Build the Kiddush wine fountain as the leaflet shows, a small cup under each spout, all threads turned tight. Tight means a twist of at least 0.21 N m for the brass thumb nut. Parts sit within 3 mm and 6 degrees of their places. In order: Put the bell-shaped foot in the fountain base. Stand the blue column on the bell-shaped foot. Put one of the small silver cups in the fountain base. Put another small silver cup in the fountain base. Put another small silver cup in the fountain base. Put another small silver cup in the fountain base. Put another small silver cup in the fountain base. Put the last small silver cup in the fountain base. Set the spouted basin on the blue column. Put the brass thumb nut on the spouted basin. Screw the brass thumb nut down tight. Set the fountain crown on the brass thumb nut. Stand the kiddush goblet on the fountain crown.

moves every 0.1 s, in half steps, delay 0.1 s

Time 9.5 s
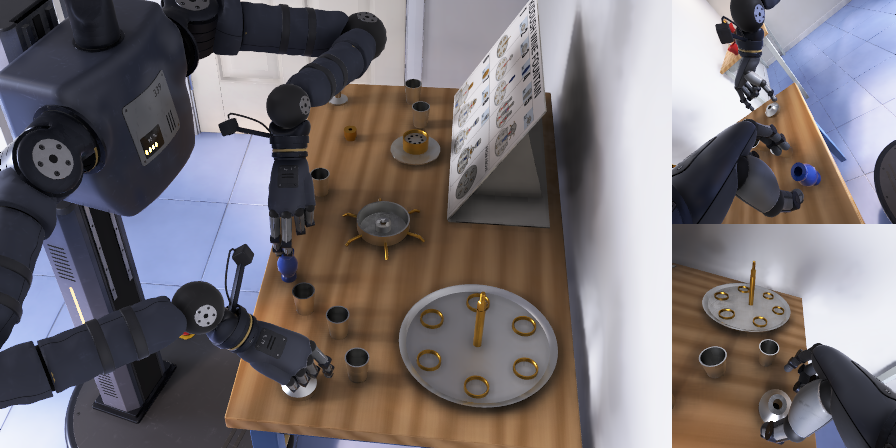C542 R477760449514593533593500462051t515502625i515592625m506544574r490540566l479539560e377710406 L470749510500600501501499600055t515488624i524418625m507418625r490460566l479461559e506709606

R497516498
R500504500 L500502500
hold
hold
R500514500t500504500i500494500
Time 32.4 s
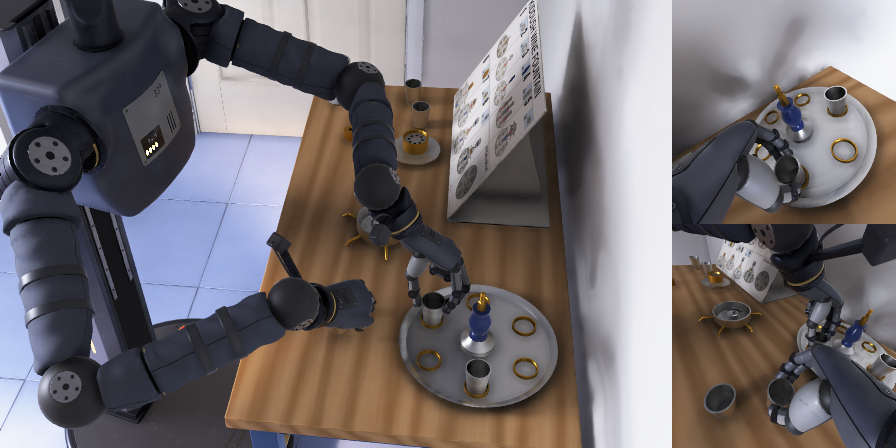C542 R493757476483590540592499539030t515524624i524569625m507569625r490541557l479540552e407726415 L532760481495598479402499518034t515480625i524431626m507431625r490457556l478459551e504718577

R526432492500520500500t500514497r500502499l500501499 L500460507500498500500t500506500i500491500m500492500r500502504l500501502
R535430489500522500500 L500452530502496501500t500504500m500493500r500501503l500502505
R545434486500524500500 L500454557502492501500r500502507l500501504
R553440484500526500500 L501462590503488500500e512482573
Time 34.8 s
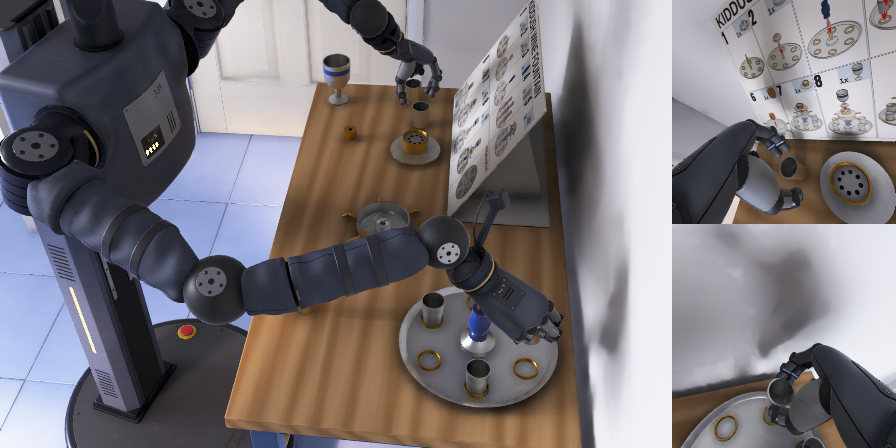C542 R566741454529590532574501433030t515524624i524569625m507569625r490543556l478542550e454710443 L534749616500600496412498453050t515486625i523421626m507421625r490460566l479461560e457686667

R500552500498502499500 L501522604504488501500e460480511
R498538499 L501522577503490500500
R498526499 L501522550503494500500
R500514500 L501516523
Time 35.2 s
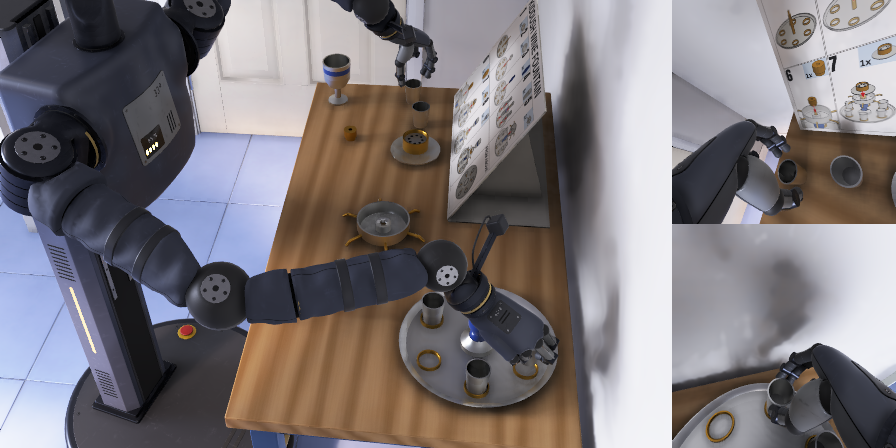C542 R566755454531590531571500430030t515524624i524569625m507569625r490543556l478542550e453715445 L535754642500600499418499443049t515486625i523421626m507421625r490460566l479461560e448681670

L500506507
hold
L498498499500498500500
hold
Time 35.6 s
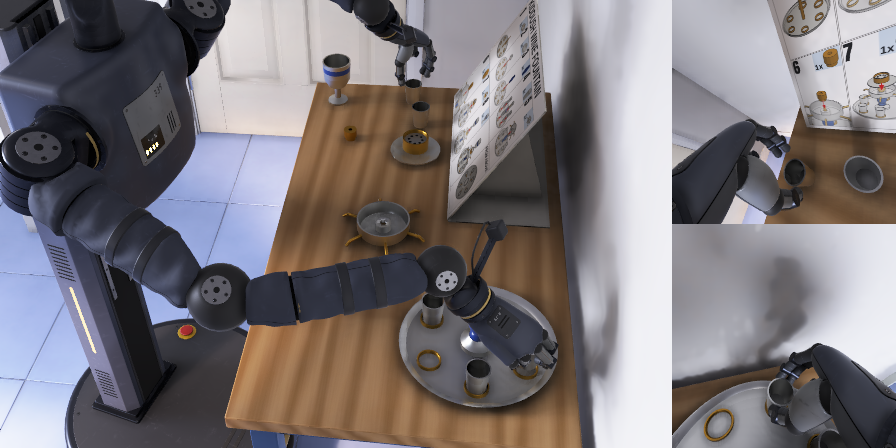C542 R566757454531590531571500430030t515524624i524569625m507569625r490543556l478542550e453716446 L535756645500600500418500442049t515486625i523421626m507421625r490460566l479461560e448681670

hold
hold
Ri500494499m499492497
R498504499499500502500
R500510500495500506500
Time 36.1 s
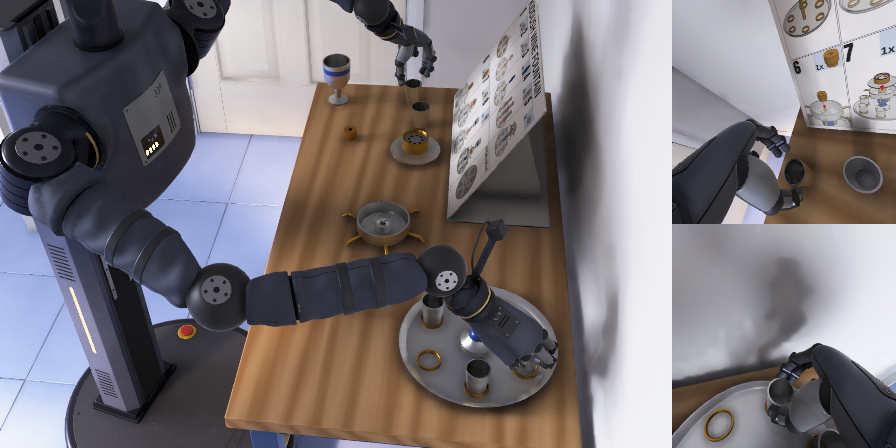C542 R566757454531590531571500430030t515524624i524569625m506569625r490543556l478542550e453716446 L535756645500600500419500442049t515486625i523421626m507421625r490460566l479461560e448681670

R500514500494500508500
R502512501
R498510499
hold
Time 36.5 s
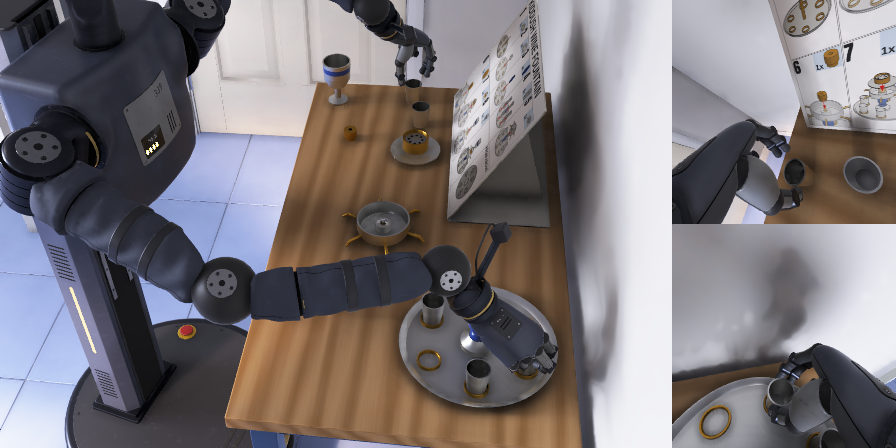C542 R566759454527592528571501430030t515524624i524568625m506569625r490543556l478542550e455715448 L535756645500600500419500442049t515486625i523421626m507421625r490460566l479461560e448681670

hold
L500500500
hold
R500500500t500507499i500497500m500496499 L500510500t500495500i500506500m500505500
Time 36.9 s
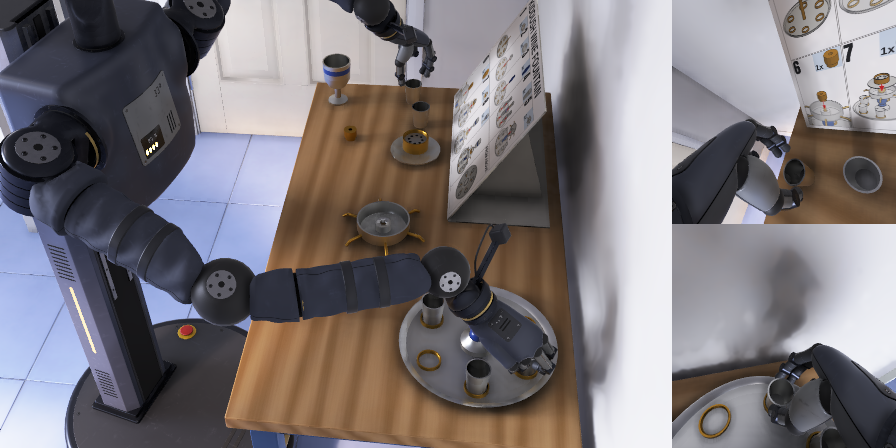C542 R566760453527592528571501430030t515524624i524568625m506569625r490543556l478542550e454715448 L535756645500600500419500442049t515486625i523421626m507421625r490460566l479461560e448681670

R500502500t501500500i500499500m500499500 L500524497501502498500
Rt500499500i500502500m500501500 L500532497t500495500i500506500m500505500
Rt500498500i500503500m500503500 L500526500t500495500i500506500m500505500
R500494500t500497500i500504500m500504500 L500514500t500496500i500506500m500505500
